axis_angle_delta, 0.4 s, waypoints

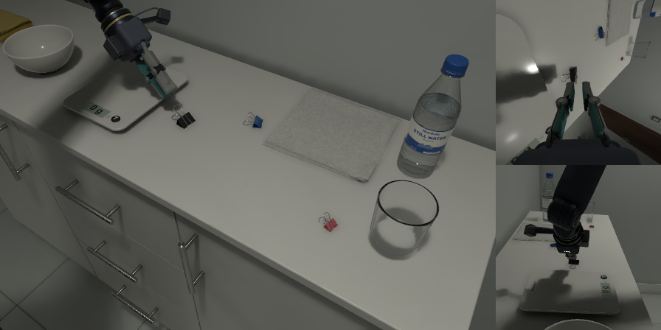R 407 288 863, 46 -57 -68, 43 -53 73, 14. Camera 435 -396 1329, 13 68 -72, 98 -20 -1

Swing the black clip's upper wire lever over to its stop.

position: 1.6 -2.1 -3.0; rotation: 0.96 -0.27 0.00 0.3
